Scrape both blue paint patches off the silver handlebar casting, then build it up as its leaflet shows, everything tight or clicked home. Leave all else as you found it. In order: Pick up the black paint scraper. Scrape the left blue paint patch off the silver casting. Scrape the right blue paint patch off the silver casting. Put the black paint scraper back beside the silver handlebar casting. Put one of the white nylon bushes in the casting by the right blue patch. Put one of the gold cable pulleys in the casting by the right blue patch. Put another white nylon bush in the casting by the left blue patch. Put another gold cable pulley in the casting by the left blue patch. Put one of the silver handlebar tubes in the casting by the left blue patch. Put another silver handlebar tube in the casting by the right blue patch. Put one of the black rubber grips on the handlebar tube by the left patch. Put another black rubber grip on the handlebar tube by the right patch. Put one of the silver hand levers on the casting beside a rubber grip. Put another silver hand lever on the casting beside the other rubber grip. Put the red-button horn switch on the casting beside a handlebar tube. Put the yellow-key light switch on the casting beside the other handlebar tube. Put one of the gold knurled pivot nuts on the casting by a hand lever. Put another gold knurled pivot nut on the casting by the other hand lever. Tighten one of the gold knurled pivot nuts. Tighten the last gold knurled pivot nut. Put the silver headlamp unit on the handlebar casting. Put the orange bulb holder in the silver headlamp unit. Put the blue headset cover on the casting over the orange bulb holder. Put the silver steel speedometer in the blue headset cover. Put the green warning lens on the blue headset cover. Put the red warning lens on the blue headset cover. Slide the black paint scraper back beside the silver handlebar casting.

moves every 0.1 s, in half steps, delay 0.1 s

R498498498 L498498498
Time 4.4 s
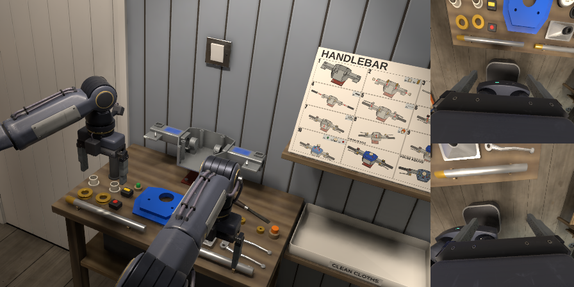C530 R511682425500600500592500460110e484628352 L439663472500600500592500460110e378629431

R498496498 L498496498
R498490500e500492502 L498490500e500492500
R498480500e500480502 L498482500e500482500
R498472500e500472500 L498472498e500472500
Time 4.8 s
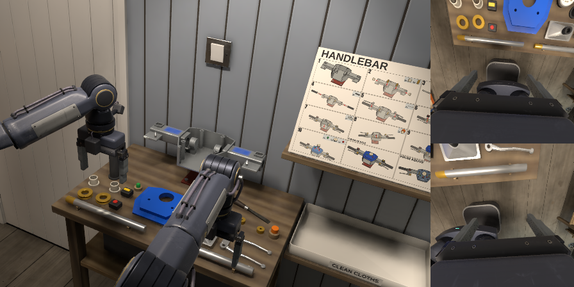C530 R511681425500600500592500460110e484627352 L439662472500600500592500460110e378629431

R498466498e502464500 L498464498e500464500
R498458498e500458500 L498456500e500458500
R498450498e500458502 L498452500e502458502
R498444500e500458502 L498446498e504460502
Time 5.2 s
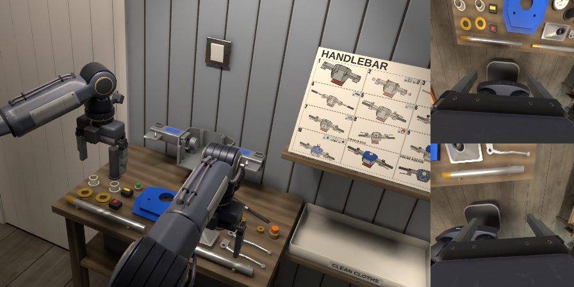C530 R511671425500600500592500460110e484617352 L439652472500600500592500460110e378619431

R498450500e502460502 L498450498e504460500
R498458500e502460502 L498458498e502460500
R498460498e500460500 L498460500e500460500
R498456500e500458500 L498456500e500458500
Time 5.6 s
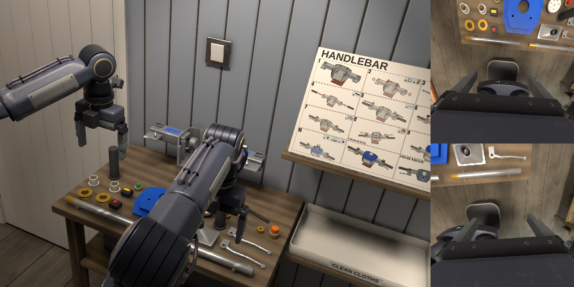C530 R511661425500600500592500460110e484608352 L439642472500600500592500460110e378610431

R498456498e500458500 L498456498e500458500
R498458498e500458500 L498460498e498458500
R498458500e500458500 L496458500e500458500
R498458500e500458502 L496458500e500458500
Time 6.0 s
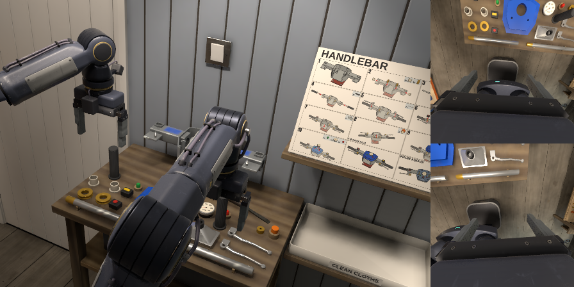C530 R511652425500600500592500460110e485599352 L439633472500600500592500460110e378601431

R498458498e500460502 L498458498e500460500
R496458498e500458500 L498458498e500460502
R498458498e500460500 L498458498e500460502
R498456500e500458502 L498458500e500458500
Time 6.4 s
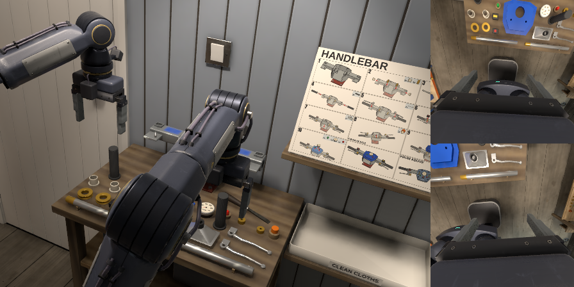C530 R511643425500600500592500460110e484590352 L439624472500600500592500460110e378592431

R498458500e500458502 L498458498e500458500
R496458500e502458500 L498456498e500458500
R498458498e502458500 L496458500e500458500
R498454498e500458500 L496456500e502458500
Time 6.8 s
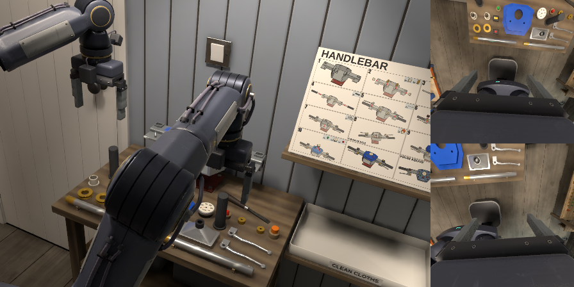C530 R511635426500600500592500460110e485583352 L439615472500600500592500460110e378585431

R498456500e500458502 L498456498e500458500
R498458498e500458502 L498458498e500458500
R498456498e500458500 L498456498e500458500
R496456498e500458500 L498456498e500458500
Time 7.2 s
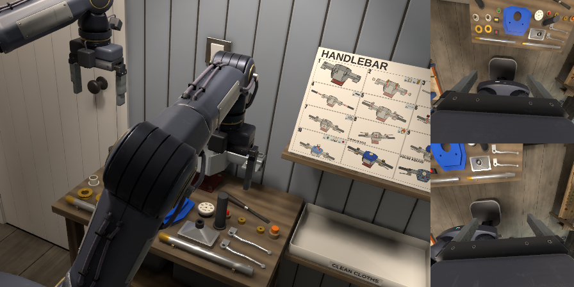C530 R511625425500600500592500460110e484573352 L439606472500600500592500460110e378575431

R498456498e500458500 L498458498e500458500
R498460500e500458502 L496460500e500458500
R498464500e500458502 L496464500e496458500
R496472500e500462500 L498472498e496462501
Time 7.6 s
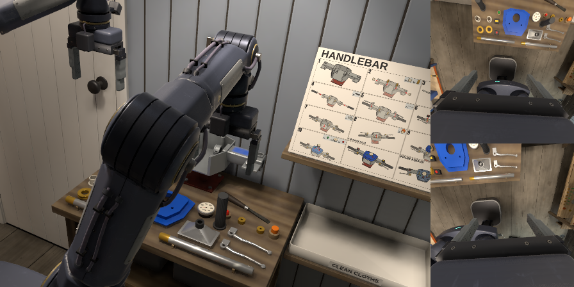C530 R511615426500600500592500460110e484562352 L439596472500600500592500460110e378563431

R496482498e500478500 L498482498e498476502
R498490498 Le500492500
hold
hold
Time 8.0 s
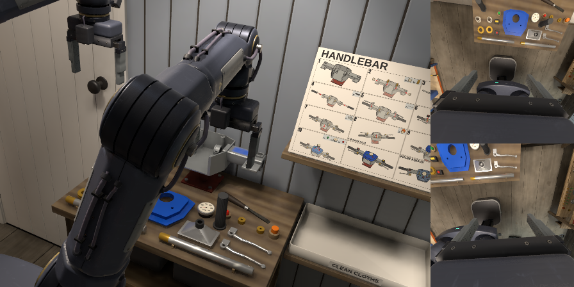C530 R511613425500600500592500460110e484558352 L439595472500600500592500460110e378560431

hold
B502499500
B509497500
B521492499
B534487499
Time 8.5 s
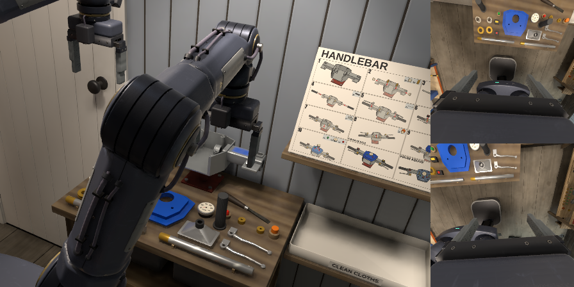C530 R512613426500600500592500460110e486559353 L440594473500600500592500460110e379560432

B544484499
B551481498
B556479498
B555479498
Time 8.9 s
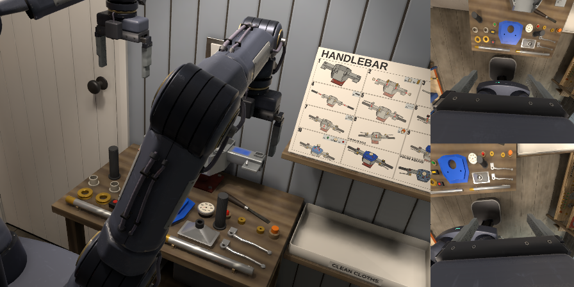C530 R526613440500600500592500460110e499559367 L454594487500600500592500460110e393560446

B552480498
B546483499
L495496495 B537487499
B524491499
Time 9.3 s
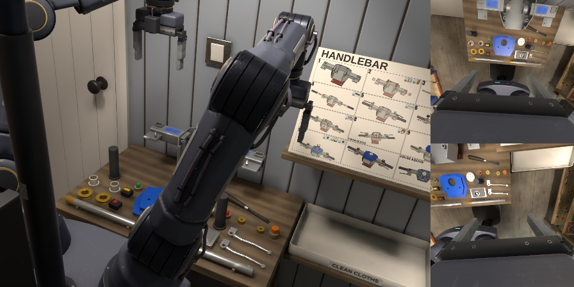C530 R544613457500600500591500459110e516559384 L473594505500600500591500459110e410560464

B513495500
hold
hold
hold
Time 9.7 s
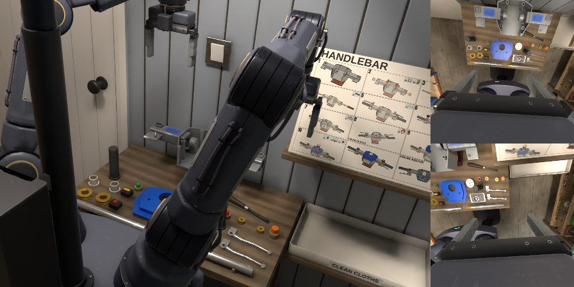C530 R548613462500600500591500459110e521559388 L477594509500600500591500459110e414560468

hold
hold
hold
hold
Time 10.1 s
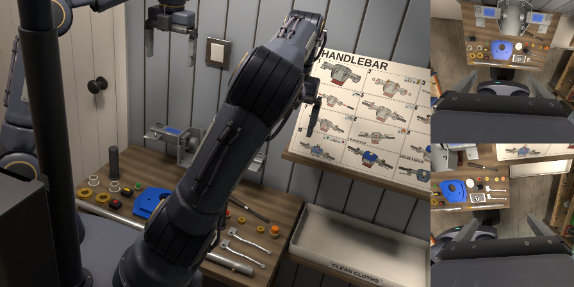C530 R549613462500600500591500459110e521559389 L477594510500600500591500459110e415560469

R489536507501520512500 L499536496490504487500
R480576518501542522500 L500574496479508471460
R476594527501552528500 L497592496476508465460
R476596529500556530460 L497596492474508463460
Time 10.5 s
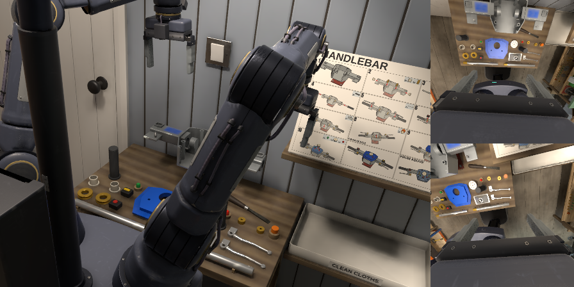C530 R546624465489599501580510441110e523559393 L478605509513599490589484457110e405560470

R476598531500556530460 L497598490474508463500
R478598536500556530460 L497598490477506461460
R479600536500554530500 L499598490477504459460
R479598536500554530460 L499596490477504459500
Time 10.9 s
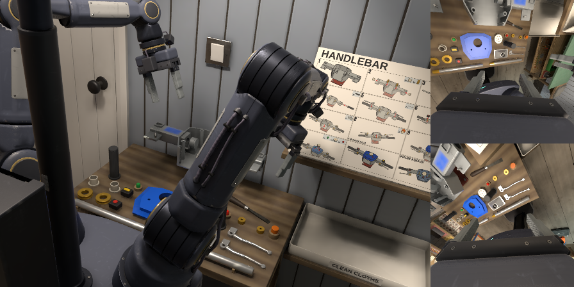C530 R542644472470595508550523416102e527561400 L477625507535589473579456457070e398561472

R479598536500554530460 L499596490479502461500
R478600536502552531460 L497598488481500461500
R481600536502550532460 L497592488483498462500
R485596540502548532464 L499580490484498464500
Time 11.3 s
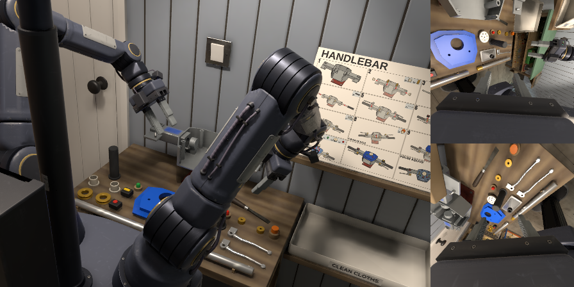C530 R537669481453585525502530404057e538569415 L478649505561567458558426467044e394568486

R492592551504546533500 L503562494486496466500
R496586562504542533500 L504542499490496471500
R504578569502538532500 L502520498494498483500
R509572578500534532500
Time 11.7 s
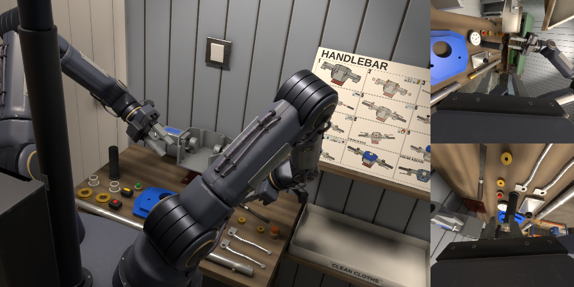C530 R535687491446573541467527410028e549580424 L478660504575547454541412476044e392577496

R514566582496528530500
R516558581495522528500
R512552566489518527500
R509544545487514525500
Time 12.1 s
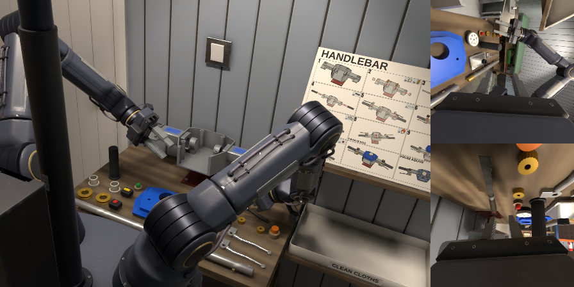C530 R539704510439560552441510420028e558605439 L479661504576545454539411477044e391578497

R503524525492508515500
hold
hold
hold
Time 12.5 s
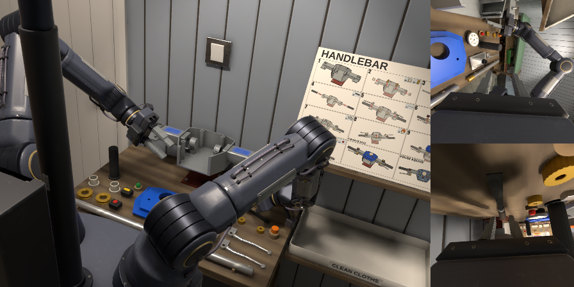C530 R540708514436557551437499422028e559611443 L479661504576545454539411477044e391578497

hold
hold
L498498498
R500496498
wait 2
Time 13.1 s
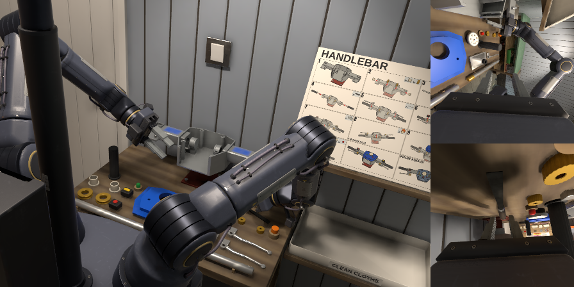C530 R540708515436557552437500422028e559610442 L479661504576545454539411477044e391578497

R498498500 L498498498
hold
R498508498
R498526498
R500532498
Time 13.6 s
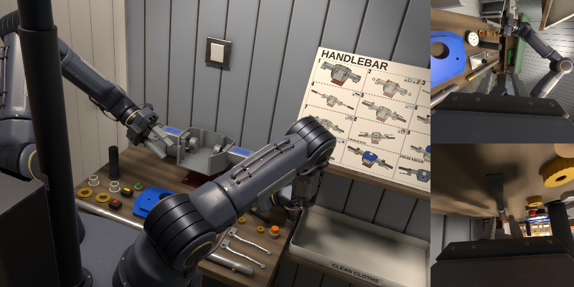C530 R540710514436557551437500422028e559611442 L478661504576545454539411477044e391578497

R500520498
R498506498500502500472
hold
hold
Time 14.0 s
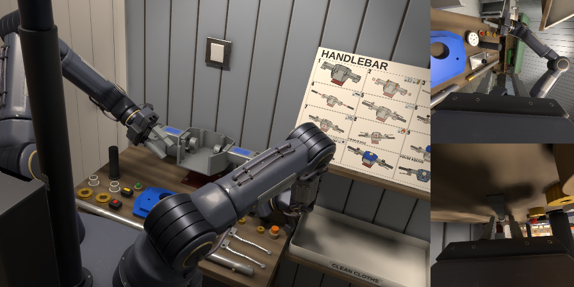C530 R540713514437557552436500423026e560615443 L479661504576545454539411477044e391578497

hold
hold
hold
R498486498
R497462496502498500500
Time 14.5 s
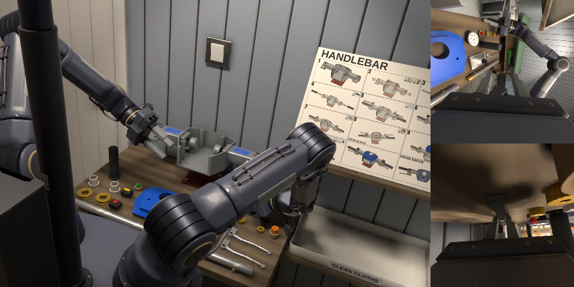C530 R540713514437557552436500423016e560614443 L479661504576545454539411477044e391578497

R487444488503496504500
R475436477505492507500
R458432465507490511500
R445422457508490515500
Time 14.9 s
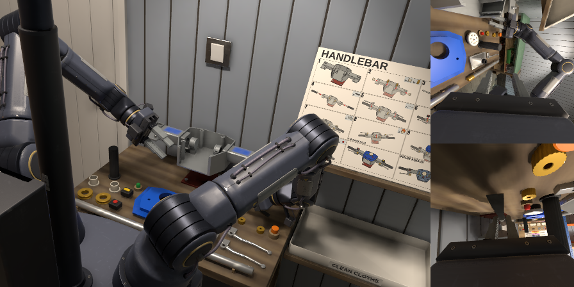C530 R536702511433554551440500420016e559604438 L479661504576545454539411477044e391578497

R430416461510490517500
R423414474510490517500
R414418492512492518500
R411426505512496516500
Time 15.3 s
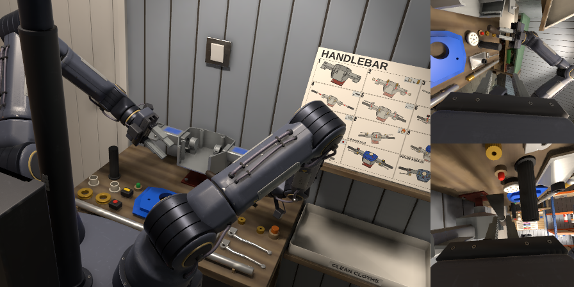C530 R521684504424542550445499416016e557594431 L478661504576545454539411477044e391578497

R404432512510496513500
R401436516508496513500
R405440517508498513500
R416444514510498513500
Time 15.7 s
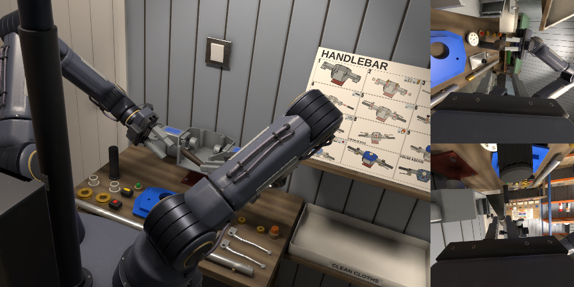C530 R500670508419530550447499415016e553589431 L478661504576545454539411477044e391578497

R437456508509498511500
R474480501
hold
hold
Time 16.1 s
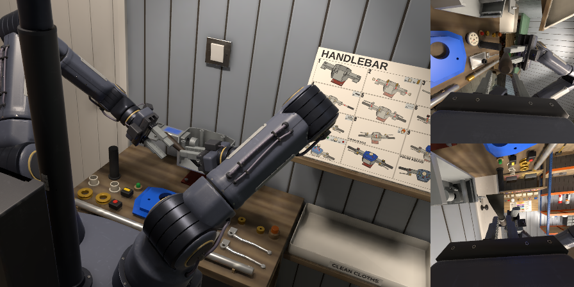C530 R489662509417523550448500414016e552588432 L478661504576545454539411477044e391578497

hold
hold
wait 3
L515500510
L532504522502498502500
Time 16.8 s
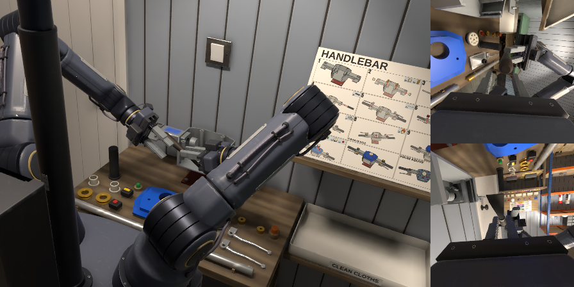C530 R489663509417523550448500414016e552588432 L479661504576545454539411477044e392578497

L537506525
L534504522
L522502517
L509500507
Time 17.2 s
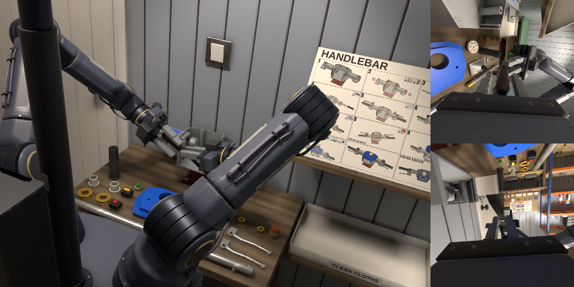C530 R490663509417523550448500414016e552588432 L486662510576546454540411476044e396581500

hold
hold
L498498498500500500460
L498498498500500500460
L498498498500500500460
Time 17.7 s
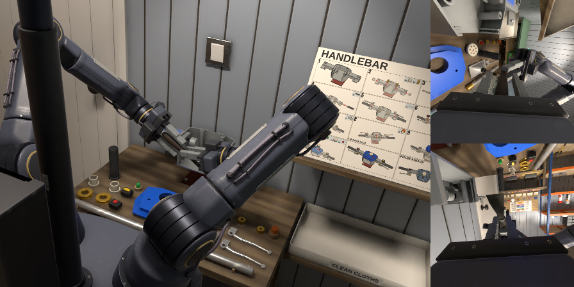C530 R489663509417523550448500414016e552588432 L487662511576546454540411476044e397582501

L500500498500500500460
L500500498500500500473
R498498498
hold
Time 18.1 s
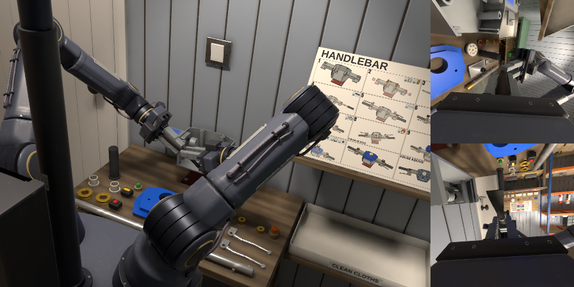C530 R489663509417523551448500415016e552589432 L487662511576546454540411477021e397582501

hold
hold
hold
R498498498500500500520
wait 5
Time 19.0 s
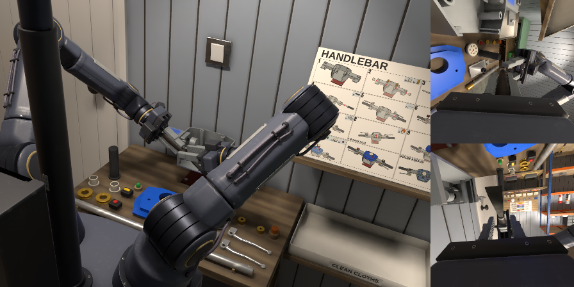C530 R489663509417523550448500414036e552588432 L487662511576546454540411477021e397582501

R509496493
R524492483
R535490474
R540488473
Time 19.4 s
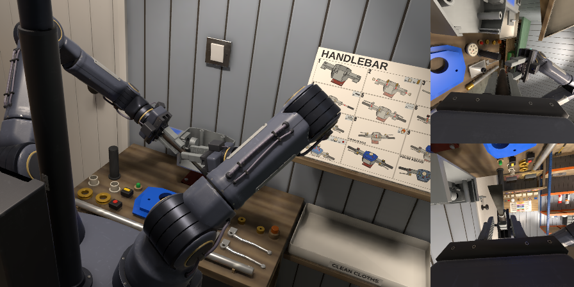C530 R494661506417523551448500415036e553587428 L487662511576546454540411477021e397582501

R529490479 L486494514502496502500
R513494492 L462488544501488504500
R500498498 L443482568501480504500
L434478579501478506500
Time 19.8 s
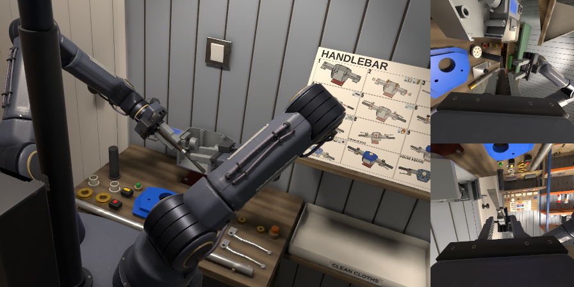C530 R498660504417523551448500415036e553585425 L482661517578548460543413478021e395581500

L431476582503476506500
L433476583503476506500
L429478584503476508500
L429478582503474508500
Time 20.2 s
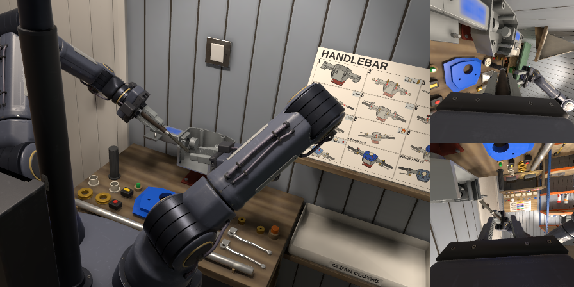C530 R498660504417523550448500415036e553585426 L467656536581553475551415485021e389578496

L431478582503474506500
L429478582503474506500
L437482573501476508500
L448486562501480506500
